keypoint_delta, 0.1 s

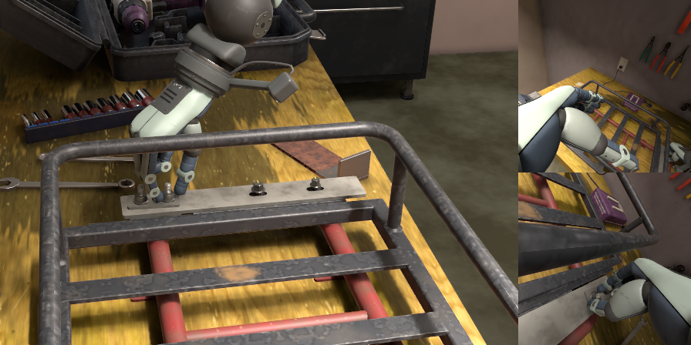R -85 483 791, 0 100 0, -81 0 -59, 6, tips 13 27 105, 13 53 106, 6 37 59, -8 34 53. L 242 118 584, -71 53 46, 44 -17 88, 81, tips 13 10 103, 18 -89 104, 3 -89 105, -11 -90 102. Camera 1470, 1 50 86, 100 -2 0

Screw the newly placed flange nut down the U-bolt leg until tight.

R500500500503501503496501497t493500500i507500500m500500500r500500499 L500500500499500500499500500
